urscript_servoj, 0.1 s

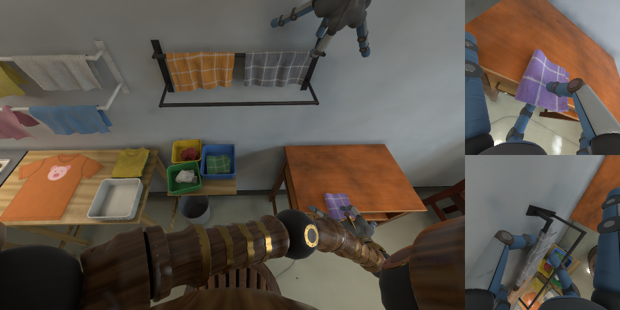R joints 60 109 -70 112 91 -83 -104, 715 -268 605, 50 1 -87, -82 33 -47, 44, tips 0 -32 179, 144 0 160, 0 32 179, -143 0 160. L joints -67 66 -117 34 -136 75 114, 377 -515 -2, 78 -10 -61, 58 -23 78, 32, tips 0 24 179, 146 0 158, 0 -28 179, -146 0 157. Torso joints 406. Base. Head 0 54. Camera 108 -6 860, 58 0 -82, 0 -100 0
servoj([1.0552, 1.9076, -1.2249, 1.9584, 1.5828, -1.4444, -1.8181]) # right
rq_move(197) # right
set_thumb([0.000, -0.032, 0.179]) # right
set_index([0.144, 0.000, 0.160]) # right
set_middle([0.000, 0.032, 0.179]) # right
set_ring([-0.143, 0.000, 0.160]) # right
servoj([-1.1726, 1.1529, -2.0445, 0.6008, -2.3792, 1.3077, 1.9822]) # left
rq_move(213) # left
set_thumb([0.000, 0.024, 0.179]) # left
set_index([0.146, 0.000, 0.158]) # left
set_middle([0.000, -0.028, 0.179]) # left
set_ring([-0.146, 0.000, 0.157]) # left
set_torso([0.406])
set_base([0.000, 0.000, 0.0000])
set_head([-0.0016, 0.9512])

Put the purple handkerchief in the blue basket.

set_index([0.146, 0.000, 0.157]) # right
set_ring([-0.147, 0.000, 0.156]) # right
servoj([-1.1678, 1.1588, -2.0452, 0.6175, -2.3796, 1.3175, 1.9869]) # left
rq_move(224) # left
set_thumb([0.000, 0.019, 0.179]) # left
set_middle([0.000, -0.023, 0.179]) # left
